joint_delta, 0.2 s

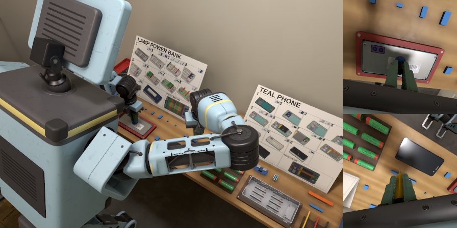R joints 131 57 -124 118 92 -70 -164, 427 -289 138, 1 1 -100, -65 76 0, 13. L joints 75 23 -74 109 60 -95 78, 396 46 41, 0 -8 -100, -1 -100 8, 10. Torso joints 454. Base. Camera -218 -632 1075, 54 40 -75, 59 -81 -1

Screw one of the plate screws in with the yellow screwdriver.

R501499500500501499500487 L471542529524509563470491 B500500500
